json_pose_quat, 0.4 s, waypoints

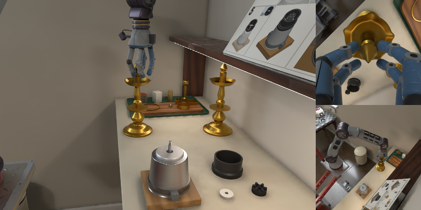R 638 -449 237, 0 0 -100, 79 -61 0, 30, tips 18 -23 146, 18 23 146, -18 23 146, -18 -22 146. Base. Camera -249 -338 426, 93 -18 -33, -19 -98 2
{"arm": {"position": [0.638, -0.449, 0.237], "rotation": [0.001, 0.898, 0.441, 0.000], "gripper": 0.030, "thumb": [0.018, -0.023, 0.146], "index": [0.018, 0.023, 0.146], "middle": [-0.018, 0.023, 0.146], "ring": [-0.018, -0.022, 0.146]}, "base": [0.000, 0.000, 0.000]}

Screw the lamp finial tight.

{"arm": {"position": [0.655, -0.453, 0.237], "rotation": [0.001, 0.609, 0.793, 0.001], "index": [0.018, 0.023, 0.147], "ring": [-0.018, -0.021, 0.146]}}
